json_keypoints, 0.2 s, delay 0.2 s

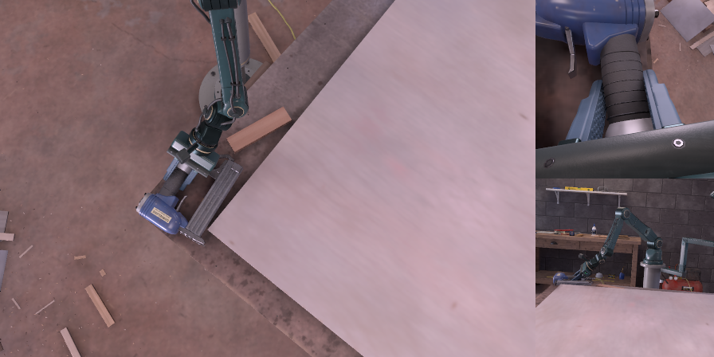R 541 -172 33, 46 -61 -65, -58 -76 30, 36. Camera 786 25 1084, -21 3 -98, 12 99 0
{"arm": {"points": [486.1, -98.7, 111.0, 556.9, -150.6, 24.6, 524.5, -192.9, 41.5]}}

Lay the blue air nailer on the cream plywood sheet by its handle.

{"arm": {"points": [489.7, -83.6, 180.3, 559.3, -139.8, 97.0, 532.3, -174.3, 110.4]}}
